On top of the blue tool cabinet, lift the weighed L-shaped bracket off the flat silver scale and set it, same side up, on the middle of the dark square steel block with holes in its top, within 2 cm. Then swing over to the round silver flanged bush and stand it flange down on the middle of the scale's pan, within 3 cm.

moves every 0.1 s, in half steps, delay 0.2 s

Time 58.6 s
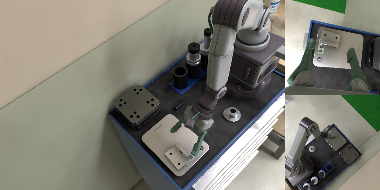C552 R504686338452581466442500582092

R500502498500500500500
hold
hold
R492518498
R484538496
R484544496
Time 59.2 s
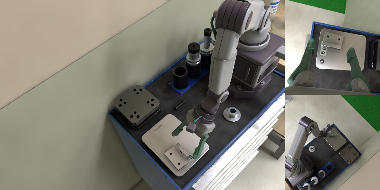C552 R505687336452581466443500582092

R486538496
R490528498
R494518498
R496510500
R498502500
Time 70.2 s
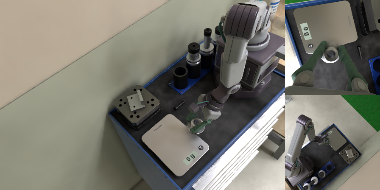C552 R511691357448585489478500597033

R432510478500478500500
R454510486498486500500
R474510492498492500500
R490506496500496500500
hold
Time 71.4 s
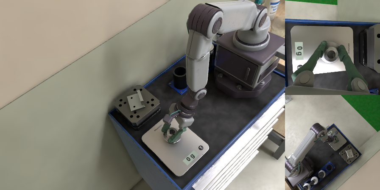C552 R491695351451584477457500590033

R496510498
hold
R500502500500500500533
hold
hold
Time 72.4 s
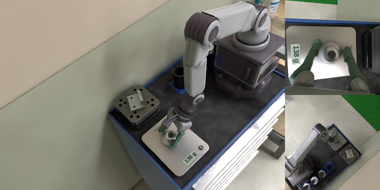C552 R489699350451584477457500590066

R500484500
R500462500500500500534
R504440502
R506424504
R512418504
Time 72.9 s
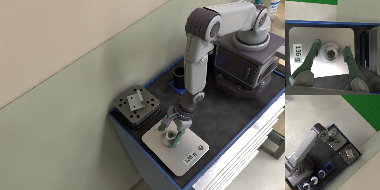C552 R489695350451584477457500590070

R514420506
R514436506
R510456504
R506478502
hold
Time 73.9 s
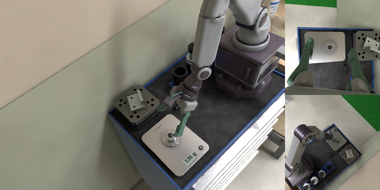C552 R493671351451584477457500590100

hold
hold
hold
hold
hold
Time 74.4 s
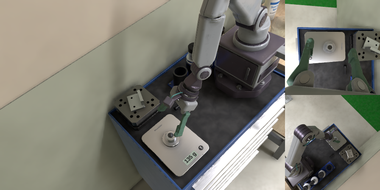C552 R493671351451584477457500590100

done
